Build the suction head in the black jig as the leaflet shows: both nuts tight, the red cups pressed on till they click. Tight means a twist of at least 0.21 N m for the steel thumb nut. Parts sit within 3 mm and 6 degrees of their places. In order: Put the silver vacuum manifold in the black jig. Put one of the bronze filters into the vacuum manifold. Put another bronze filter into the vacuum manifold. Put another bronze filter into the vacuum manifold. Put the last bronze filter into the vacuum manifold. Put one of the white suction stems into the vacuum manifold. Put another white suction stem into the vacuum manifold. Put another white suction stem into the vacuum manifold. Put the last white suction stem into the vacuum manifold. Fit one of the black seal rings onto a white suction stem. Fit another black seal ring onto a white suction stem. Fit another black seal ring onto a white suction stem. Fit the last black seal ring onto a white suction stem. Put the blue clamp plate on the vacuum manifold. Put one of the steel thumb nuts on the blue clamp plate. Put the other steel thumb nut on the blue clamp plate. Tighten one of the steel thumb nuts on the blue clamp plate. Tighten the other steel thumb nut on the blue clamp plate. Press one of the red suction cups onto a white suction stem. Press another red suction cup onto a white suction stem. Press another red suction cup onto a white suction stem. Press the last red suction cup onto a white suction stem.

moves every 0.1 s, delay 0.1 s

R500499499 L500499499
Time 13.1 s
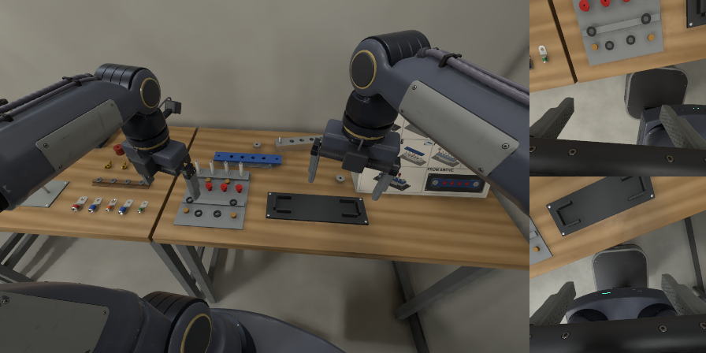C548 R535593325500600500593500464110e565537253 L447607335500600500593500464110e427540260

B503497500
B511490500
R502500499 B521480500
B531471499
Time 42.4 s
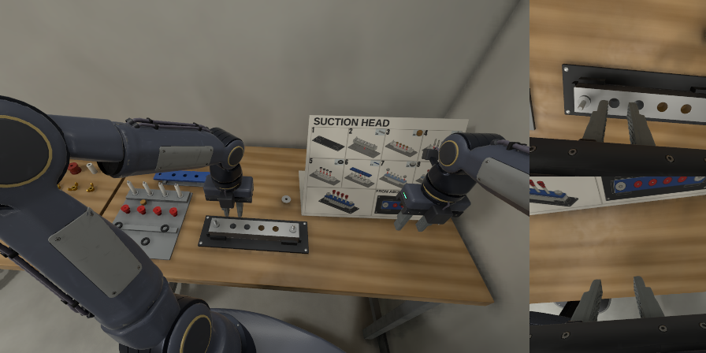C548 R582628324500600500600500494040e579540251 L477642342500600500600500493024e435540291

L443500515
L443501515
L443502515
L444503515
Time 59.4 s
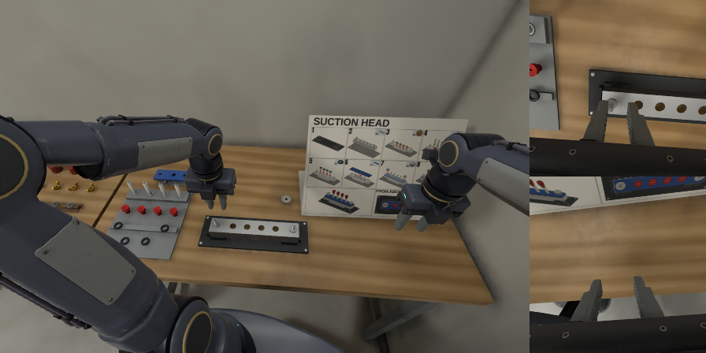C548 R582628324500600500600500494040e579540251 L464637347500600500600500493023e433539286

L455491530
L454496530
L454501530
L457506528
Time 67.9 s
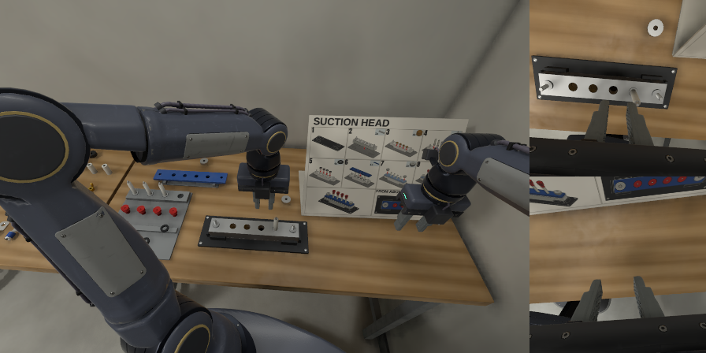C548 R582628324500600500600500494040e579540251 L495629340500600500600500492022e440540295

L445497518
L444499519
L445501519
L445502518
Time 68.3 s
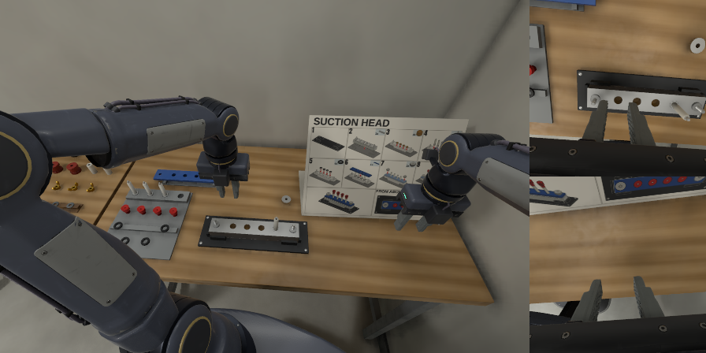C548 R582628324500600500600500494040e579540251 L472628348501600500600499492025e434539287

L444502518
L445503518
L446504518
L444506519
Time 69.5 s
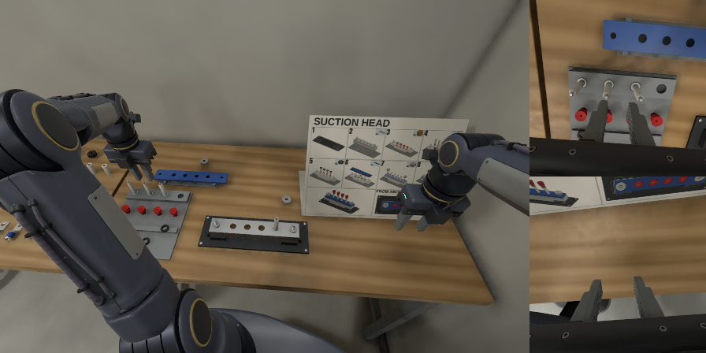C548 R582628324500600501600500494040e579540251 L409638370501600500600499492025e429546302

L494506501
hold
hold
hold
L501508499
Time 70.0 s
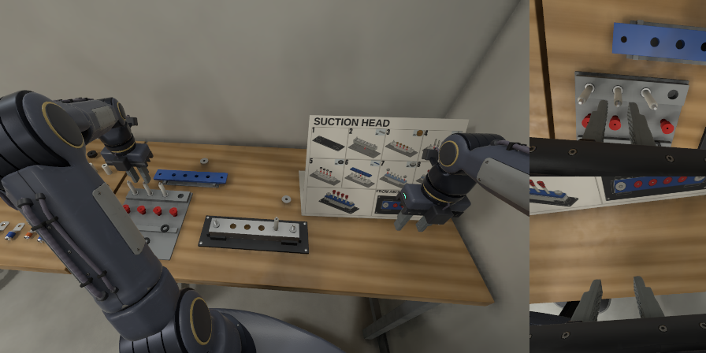C548 R582628324500600500600500494040e579540251 L405641371500600500600500492025e428548305

L501518499
L500525499
L500524499
L500520499
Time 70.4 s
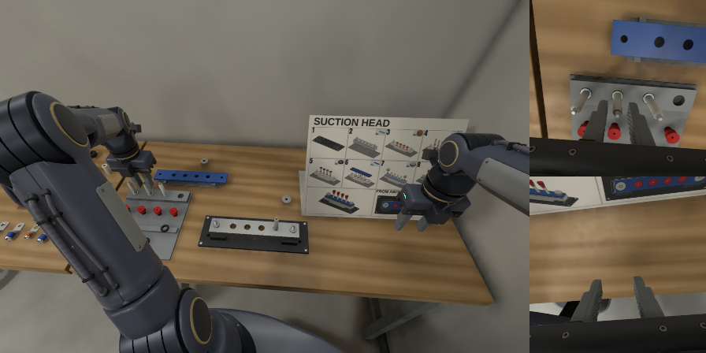C548 R582628324500600500600500494040e579540251 L405647372500600500600500492025e428549307

L501516498
L500509499
L500502499
hold
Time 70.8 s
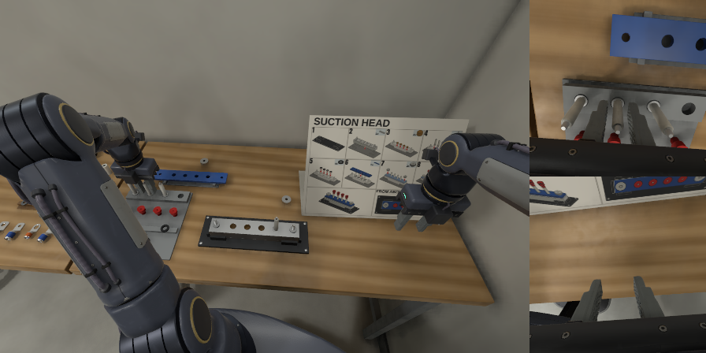C548 R582628324500600500600500494040e579540251 L405655371500600500600500493025e427551310

L501498499500500500475
L501499499
hold
hold
hold
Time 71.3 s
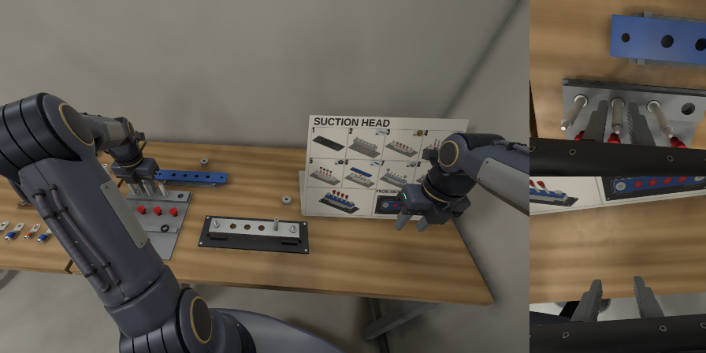C548 R582628324500600500600500494040e579540251 L405654371500600500600500493025e427551310

hold
L500497499
L500485499
L502473499
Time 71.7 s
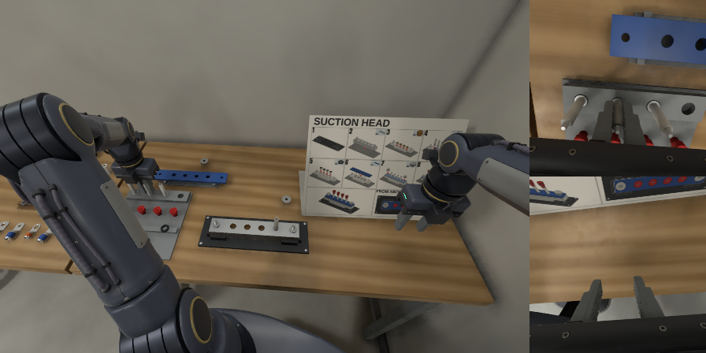C548 R582628324500600500600500494040e579540251 L405654371500600500600500493011e427551310

L511469495
L522473490
L536477485
L545481482
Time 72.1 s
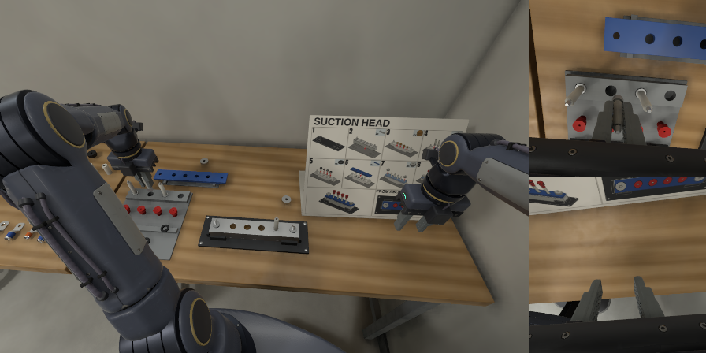C548 R582628324500600500600500494040e579540251 L409644370500600500600500493011e429547304

L551484480
L551487480
L552489479
L552490479
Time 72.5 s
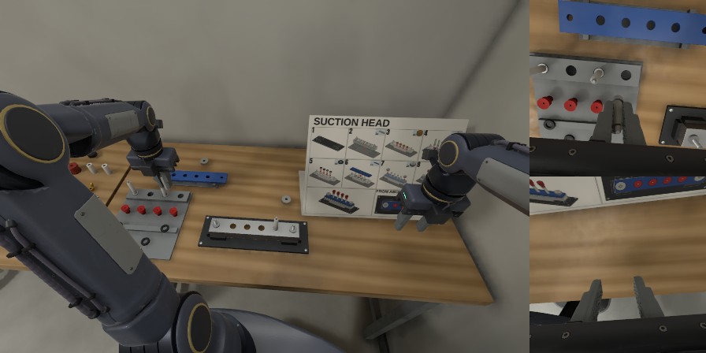C548 R582628324500600500600500494040e579540251 L426638364500600500600500493011e432541293

L552492480
L553493480
L551494480
L553494479
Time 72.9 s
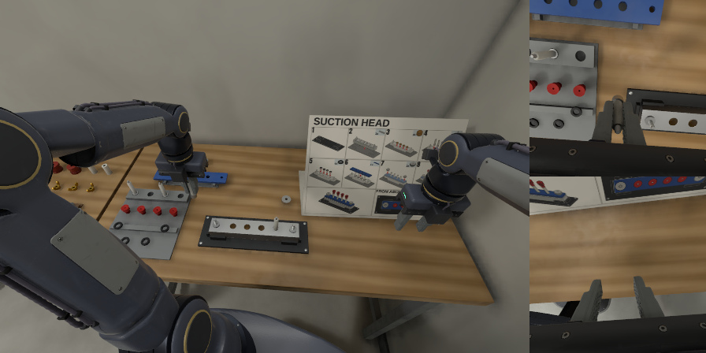C548 R582628324500600500600500493040e579540251 L447634356500600500600500493011e433539287

L553496479
L552498479
L553500479
L552501480
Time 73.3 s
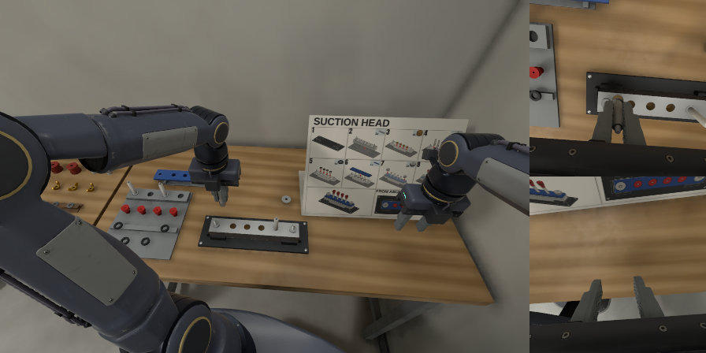C548 R582628324500600500600500494040e579540251 L472632346500600500600501493011e434539287

L548505481
L543509483
L529516488
L515521494
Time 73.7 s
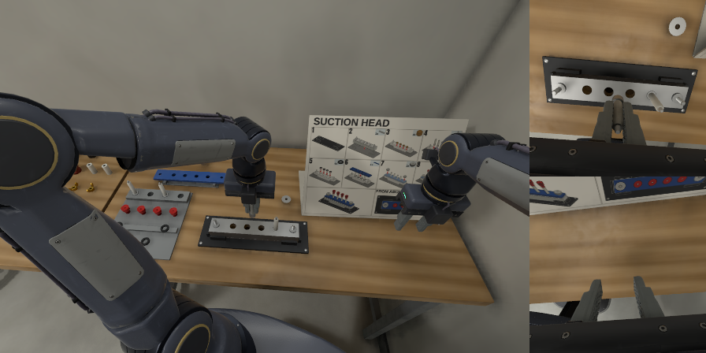C548 R582628324500600500600500494040e579540251 L492634339500600500600500493011e439539293

L504522497
L500519499e504504513
L499511499
L499505499
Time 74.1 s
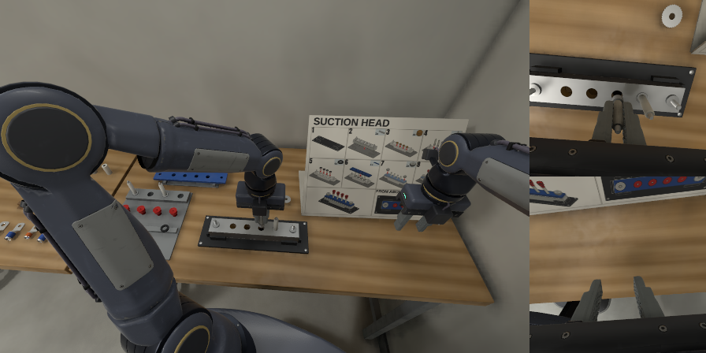C548 R582628324500600500600500494040e579540251 L495643337500600500600500492011e443540299

L500500499
hold
hold
L499503499
L499507499
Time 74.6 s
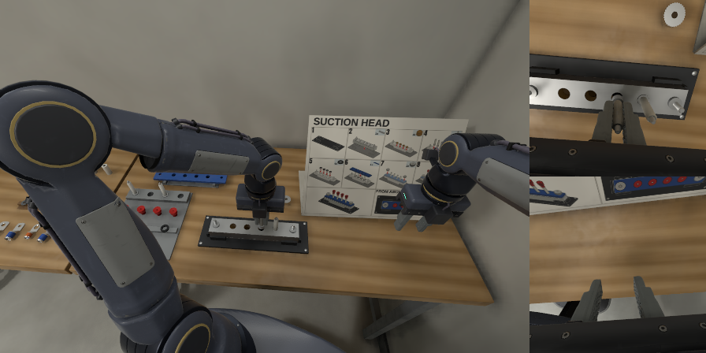C548 R582628324500600500600500494040e579540251 L495644337500600500600500493011e443541300

L500508499
L500508499
L500508499
L500507499
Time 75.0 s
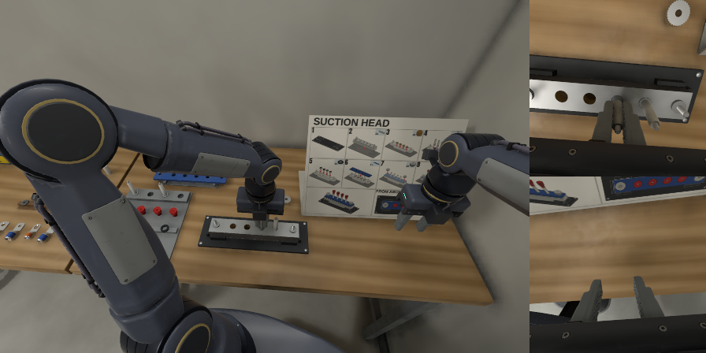C548 R582628324500600500600500494040e579540251 L495648337500600500600500492011e444541302

L500504499
hold
hold
L500500499500500500515
L500500499500500500511
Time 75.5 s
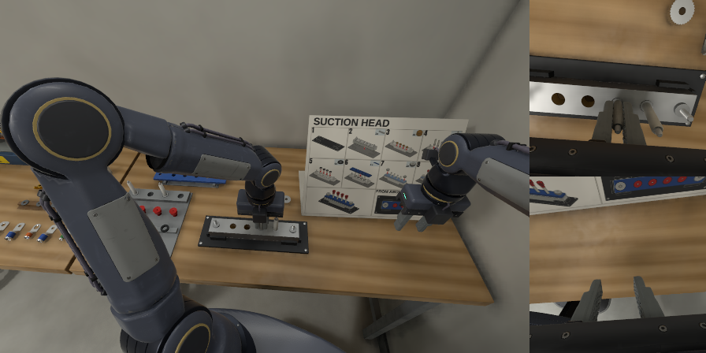C548 R582628324500600500600500494040e579540251 L495650337500600500600500493011e445542303

hold
hold
hold
hold
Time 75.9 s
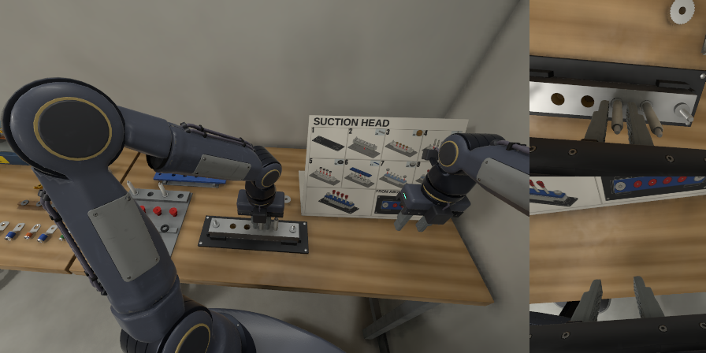C548 R582628324500600500600500494040e579540251 L495650337500600500600500493022e445542303

L500491500
L500476500
L499463499
L498457499
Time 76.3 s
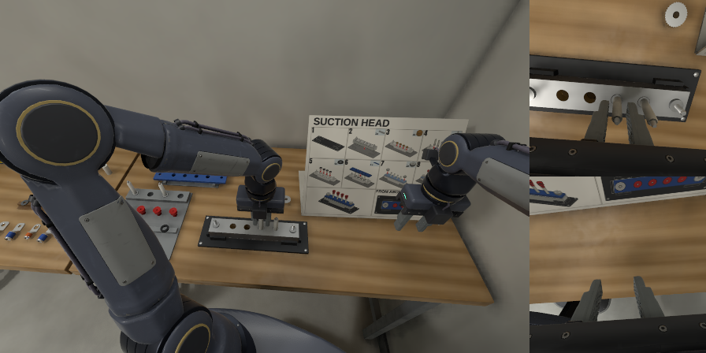C548 R582628324500600500600500494040e579540251 L495644337500600500600500493022e443541301

L491461502500499500500
L478472507500498500500
L462482512500496500503
L451489515499496500500
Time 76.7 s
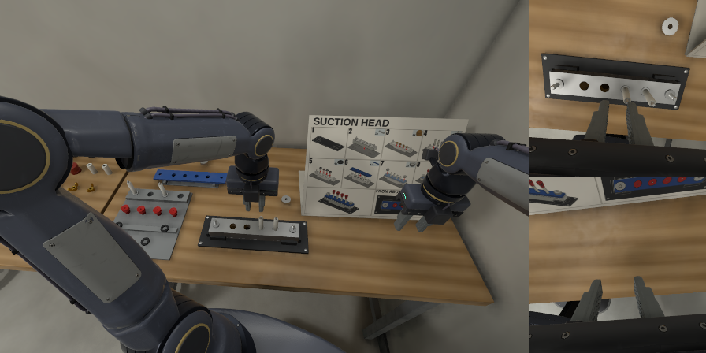C548 R582628324500600500600500494040e579540251 L489630339500600500600500494022e438539292

L445492517500496500500
L443495518500496501500
L443497517500496501500
L444499517500496501500
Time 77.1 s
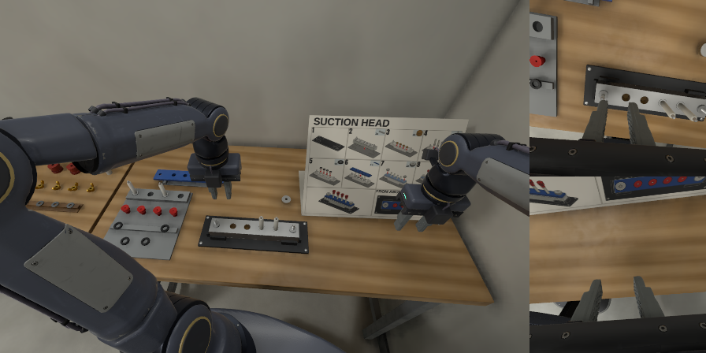C548 R582628324500600500600500494040e579540251 L467627347500600500600500500025e433539283

L445500517500496500500
L444501517500496500500
L445502517501496501500
L445502517501496501500
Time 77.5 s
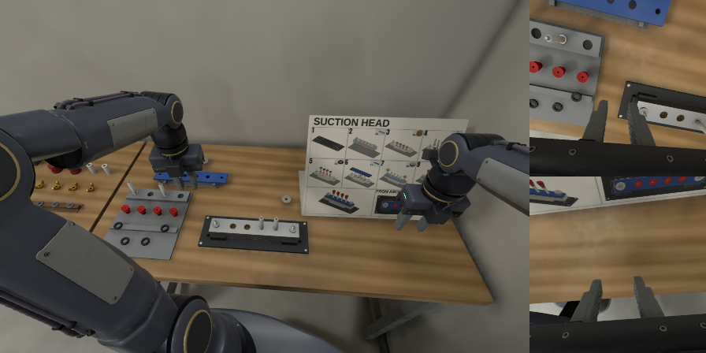C548 R582628324500600500600500494040e579540251 L444627354501600499600499506025e432539282

L445503517500496501500
L445505518500496501500
L444506518500496501500
L444507517501496500500
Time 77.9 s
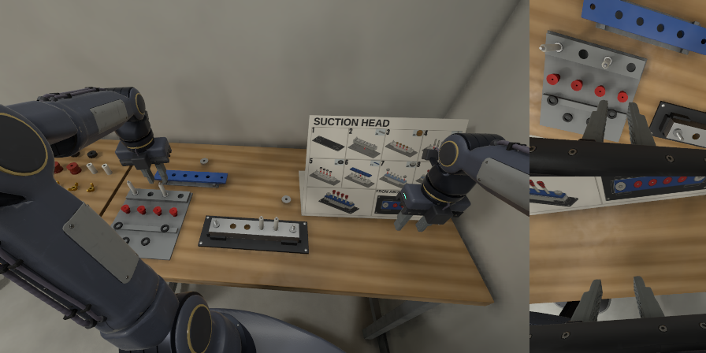C548 R582628324500600501600500494040e579540251 L422629362500600500599500512025e432540289

L446510516501496500500
L449512516501496501500
L457514514500497501500
L470515509500497500500
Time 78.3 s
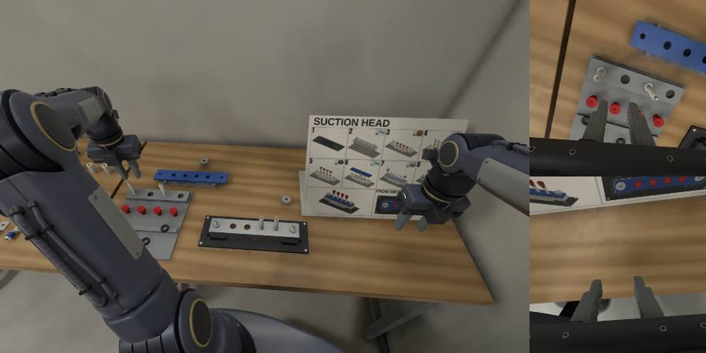C548 R582628324500600501600500494040e579540251 L402633368500600500599500516025e430545301

L484512504
L494506501
hold
hold
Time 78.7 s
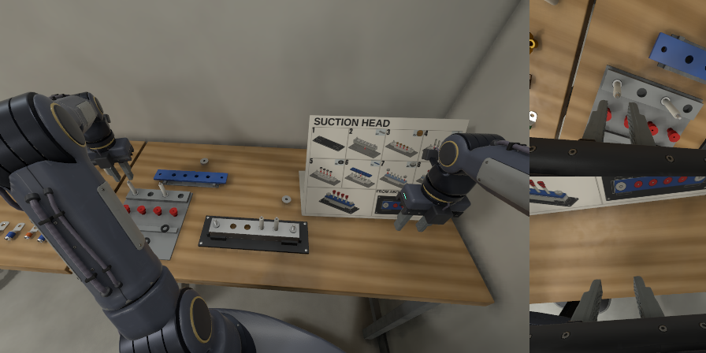C548 R582628324500600500600500494040e579540251 L393638371501600500598500519025e427549307

hold
hold
L500508499
L500518499
L500525499
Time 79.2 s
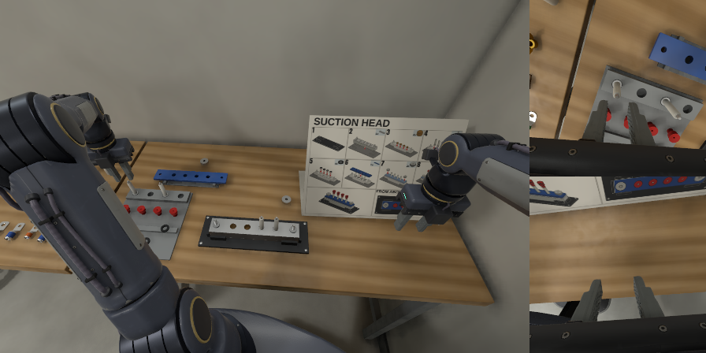C548 R582628324500600500600500494040e579540251 L393639371500600500598500519025e427549307

L499523499
L499520499
L500516499
L501509499
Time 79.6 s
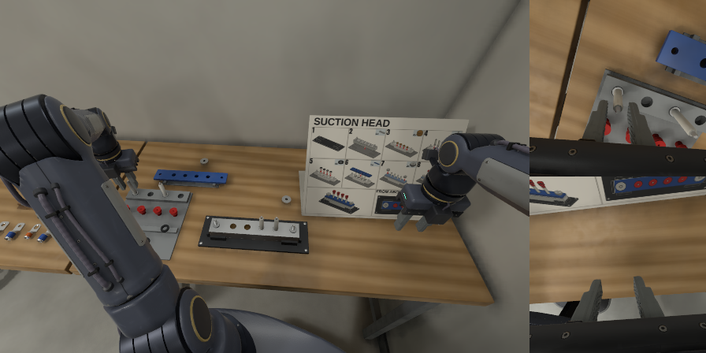C548 R582628324500600500600500494040e579540251 L393649371500600500598500519025e426552311

hold
hold
L500499499500500500475
hold
hold
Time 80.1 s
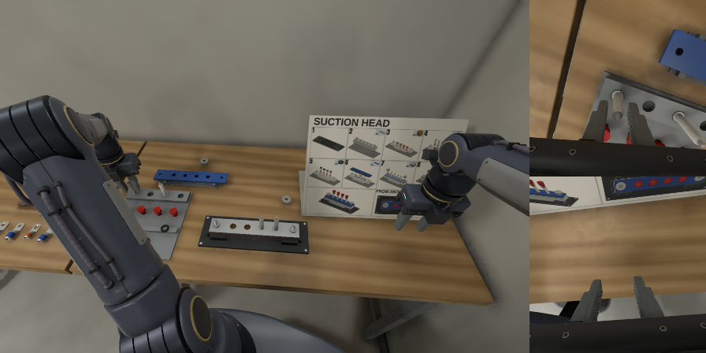C548 R582628324500600500600500494040e579540251 L393652371500600500598500519025e426553312

hold
hold
hold
L501496499
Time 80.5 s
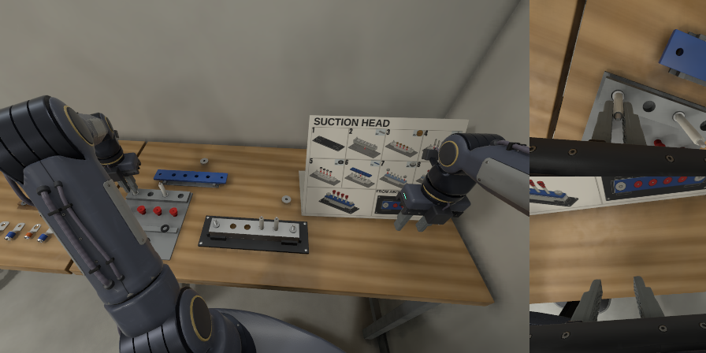C548 R582628324500600500600500494040e579540251 L393652371500600500598500519011e426553312

L501483499
L501468499
L501453499
L501446498
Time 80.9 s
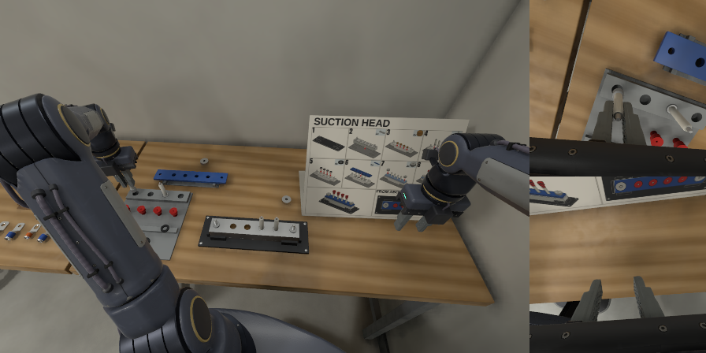C548 R582628324500600500600500494040e579540251 L393643371500600500598500519011e426551309

L503450497
L509461496500501500500
L525473491500502500500
L541484485500504500500
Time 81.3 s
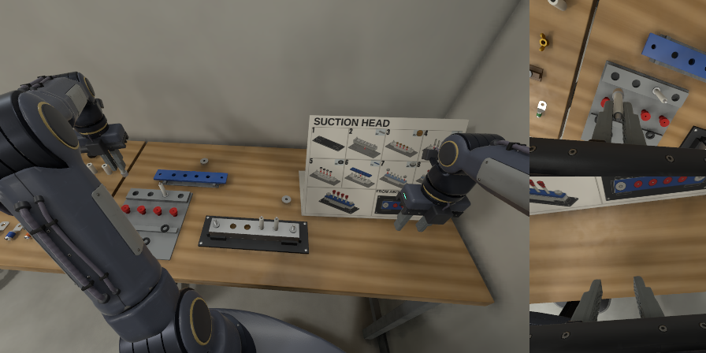C548 R582628324500600500600500494040e579540251 L396625370500600500598500518011e429546303

L551492480500504500500
L555496479500504500500
L556499479500504500500
L557501479500505500500
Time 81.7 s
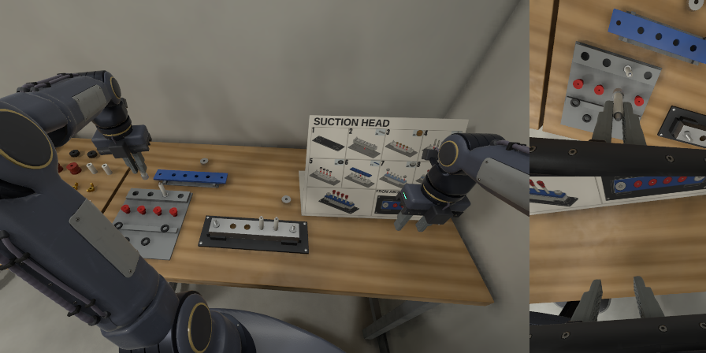C548 R582628324500600500600500493040e579540251 L417622362500600500599500513011e432541290

L555503480500505499500
L557504479500504499500
L556506479500504500500
L557507479500504500500
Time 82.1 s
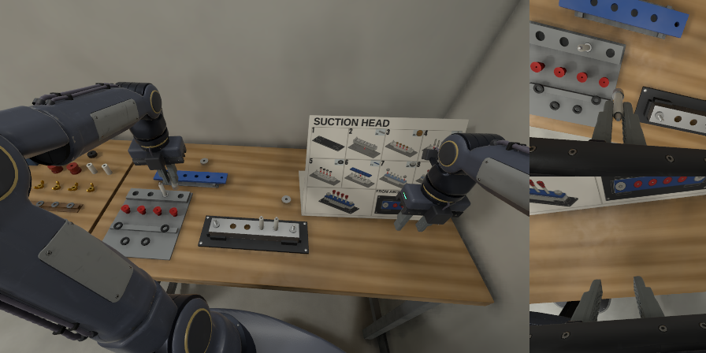C548 R582628324500600500600500494040e579540251 L436623356500600501600500507011e432539281

L556508480499505499500
L555508480499505499500
L554511480500504499500
L554513479500504499500
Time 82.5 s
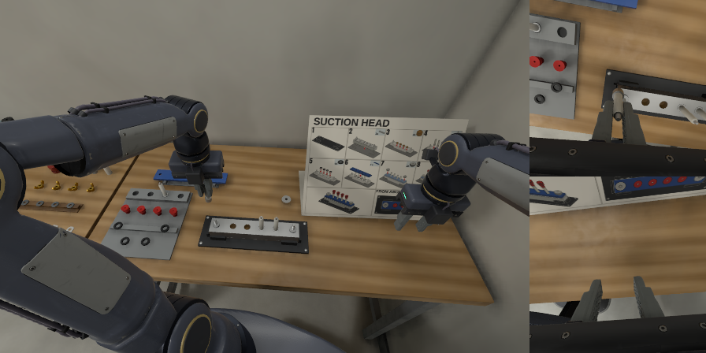C548 R582628324500600500600500493040e579540251 L463627346499600500600501500011e432539280

L552516480500504499500
L547519482500504500500
L532522488500503500500
L518525493500502499500
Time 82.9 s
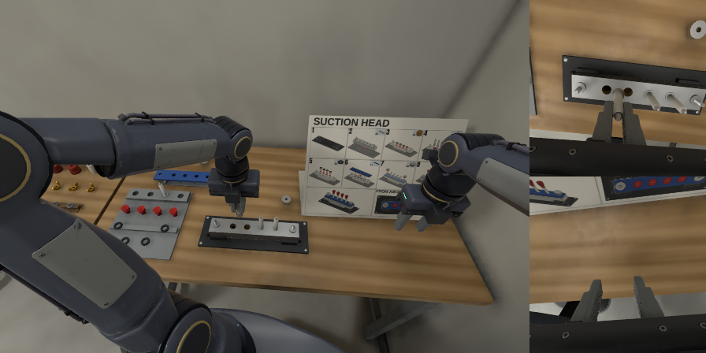C548 R582628324500600500600500493040e579540251 L483635339499600500600501494011e435539287

L507524497
L502522498
L499512499
hold
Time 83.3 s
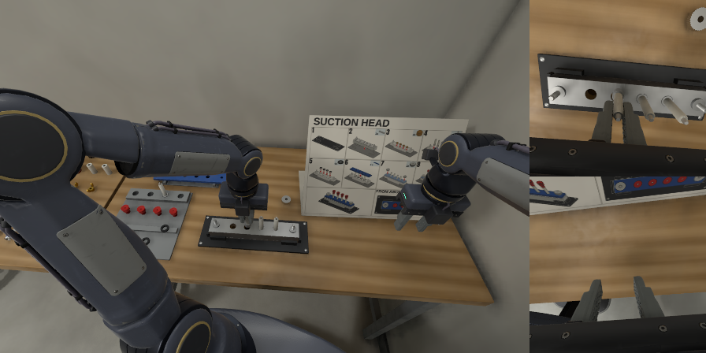C548 R582628324500600501600500494040e579540251 L486643338500600500600500493011e438540294

hold
hold
L499508499
L498511498
L498515498
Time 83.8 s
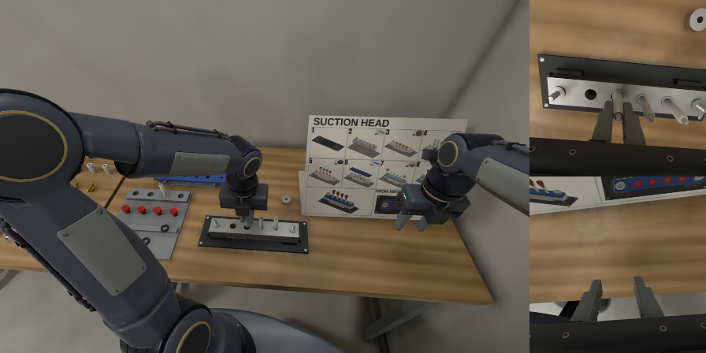C548 R582629324500600501600500493040e579540252 L486643339500600501600500493011e438540295

L498517498
L499518498
L499515499
L499515499
